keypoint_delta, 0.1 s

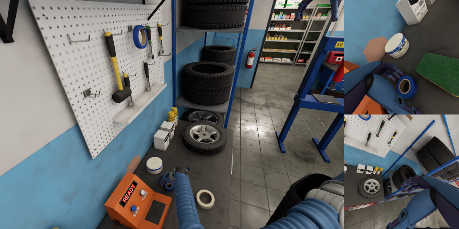R 596 31 778, 0 100 0, -43 0 90, 116, tips 15 -27 139, 23 111 142, 6 111 142, -11 111 137. L -24 1002 649, 5 100 -3, 80 -6 -60, 95, tips 15 14 142, 23 -96 142, 6 -96 142, -11 -97 138. Camera 1023, -1 54 84, 100 1 0

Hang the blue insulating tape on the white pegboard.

R500500500500500500500500500 L500500500494500505506499496t500498501i500507500m500507499r500499500
